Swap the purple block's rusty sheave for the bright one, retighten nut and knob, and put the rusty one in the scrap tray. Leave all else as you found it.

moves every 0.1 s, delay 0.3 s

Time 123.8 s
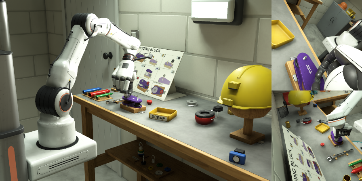C515 R489618655499600501472500404003t524549654i526582656m509564589r486559580l469559572e443520603

R500499498500447499500
R501499498500449499500
R501499498500448499500
R501499498501449500500
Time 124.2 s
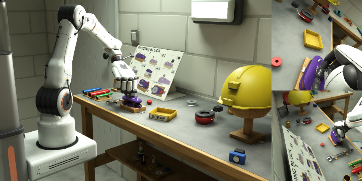C515 R489618655499600500549500413003t524549654i526582657m509564589r485561579l469559572e431511591

R500499498501449500500
R500499498501453500500
R500499498501461500500
R500500498502469500500
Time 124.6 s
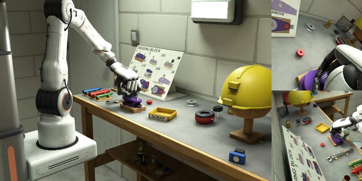C515 R490618655500600499598500483003t524549654i526582656m509564589r485561579l469559572e424504572

R499500498502473500500
R500500498502476500500
R500500498501481500500t501504499i501493497
R500500498501483500500
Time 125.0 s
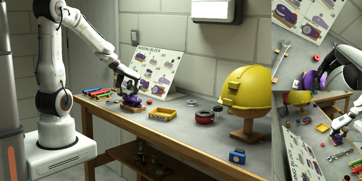C515 R490618655500600498591501541003t524549654i526582657m509564589r485561579l469559572e419503558

R499500498501485500500
R499500498501486501500
R499500499501486501500
R499501499501486500500
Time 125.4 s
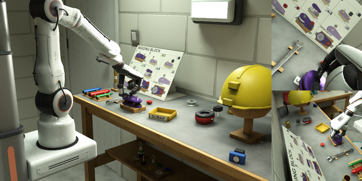C515 R490617655501600499573500568003t525549654i525583657m509564589r485561579l469559572e417503555

R499500498501486500500
R499500498500486501500
R499501499500485501500
R499501499501483501500
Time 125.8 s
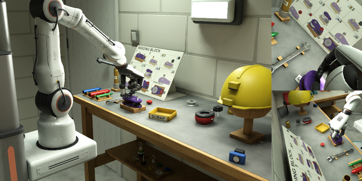C515 R491617655501600499560500580003t525549654i525582657m509564589r485561579l469559572e417503556

R499500499501481501500
R499500499500478501500
R499500499500475501500
R499500499501472501500
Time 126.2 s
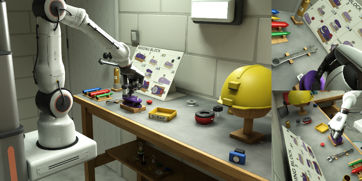C515 R491618655502600499537500593003t525549654i525582657m509564589r485561579l469559572e419503558

R499500499501466501500
R499500500500460502500
R499500500500456502500
R499500500500451502500
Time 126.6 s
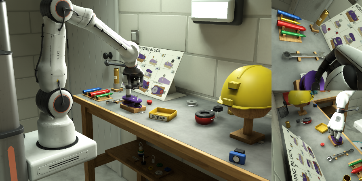C515 R491618655502600499501501600003t525549654i525582657m509564589r485561579l469559572e426503563

R499500500499448502500
R499500499498448502500
R499500499498457502500
R499500500498468502500
